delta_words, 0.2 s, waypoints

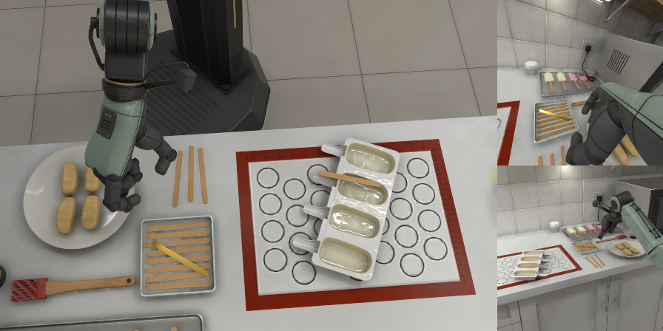R -162 759 273, 28 93 -23, -58 -3 -81, 28, tips 22 24 129, 22 89 131, 8 52 90, -13 48 80. Camera 865, 0 93 38, 100 0 0

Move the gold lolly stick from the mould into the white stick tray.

done
